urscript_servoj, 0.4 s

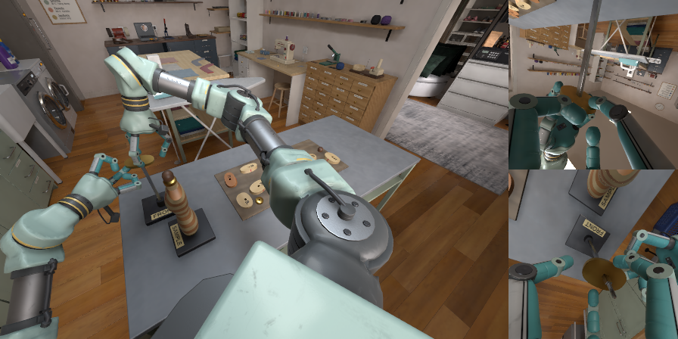R joints 89 43 -69 75 -133 126 106, 585 -290 239, 5 19 -98, 45 87 19, 66, tips 0 -41 143, 35 21 143, -35 21 143. L joints 48 -7 -37 77 -130 50 88, 610 -233 224, 37 -92 -14, 64 36 -68, 10, tips 0 0 147, 17 -9 108, -16 -10 108. Torso joints 416. Base. Head -59 42. Camera 71 -74 597, 38 -63 -67, -85 -52 0
servoj([1.5516, 0.7469, -1.2045, 1.3177, -2.3216, 2.1999, 1.8477]) # right
rq_move(137) # right
set_thumb([0.000, -0.041, 0.143]) # right
set_index([0.035, 0.021, 0.143]) # right
set_middle([-0.035, 0.021, 0.143]) # right
servoj([0.8313, -0.1156, -0.6541, 1.3442, -2.2776, 0.8702, 1.5279]) # left
rq_move(238) # left
set_thumb([0.000, 0.000, 0.147]) # left
set_index([0.017, -0.009, 0.108]) # left
set_middle([-0.016, -0.010, 0.108]) # left
set_torso([0.416])
set_base([0.000, 0.000, 0.0000])
set_head([-1.0255, 0.7352])

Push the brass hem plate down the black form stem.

servoj([1.6015, 0.7407, -1.2238, 1.2988, -2.3172, 2.2364, 1.8254]) # right
rq_move(135) # right
set_thumb([0.000, -0.042, 0.143]) # right
set_middle([-0.036, 0.020, 0.143]) # right
servoj([0.7976, -0.1288, -0.6531, 1.3554, -2.3938, 0.8880, 1.6590]) # left
rq_move(237) # left
set_thumb([0.000, -0.001, 0.147]) # left
set_index([0.017, -0.010, 0.108]) # left
set_middle([-0.016, -0.009, 0.108]) # left
set_base([0.000, 0.000, 0.0002])
